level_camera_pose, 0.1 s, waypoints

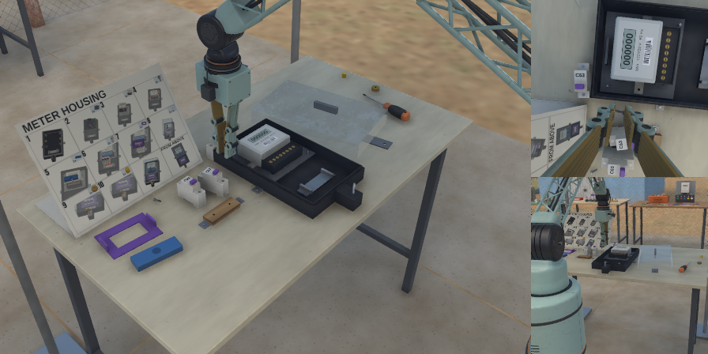R -103 870 1224, -1 100 0, 72 1 -70, 19. Camera 966, 0 62 78, 100 0 0
R474718556499600500572501430019

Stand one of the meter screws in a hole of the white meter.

R486708556500600500552500415000
